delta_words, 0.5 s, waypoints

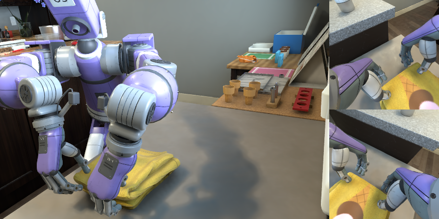R -220 371 533, 44 84 30, -32 46 -83, 30, tips 15 24 124, 21 69 125, 4 69 125, -13 70 122. L -128 370 476, 5 85 53, 58 -46 67, 30, tips 15 -24 124, 21 -70 126, 4 -70 126, -13 -70 122. Base. Camera 442, -2 36 93, 100 5 0

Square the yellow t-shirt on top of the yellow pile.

R left 6 up 9 near 11 tipnear 4 tipleft 2 open 1t500500500i500499500m500499500r500499500 L left 6 up 9 near 11 tipnear 4 tipleft 2t500500500i500500500m500500500r500501500 B500500500
